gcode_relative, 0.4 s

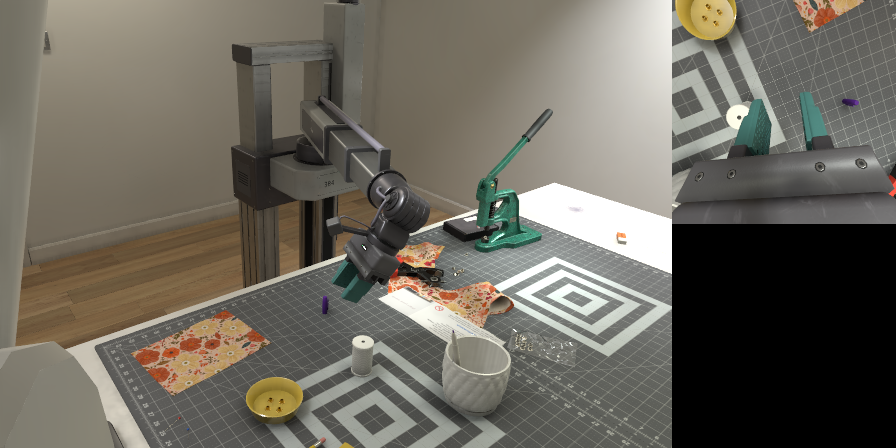R 627 -366 149, -26 -49 -83, -96 24 16, 34. Base. Camera 1274 -920 663, -71 57 -41, 62 78 3

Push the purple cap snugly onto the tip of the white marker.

G91 G1 X-82.0 Y25.5 Z-23.4 A18.7 B-8.4 C-0.9 S33.8
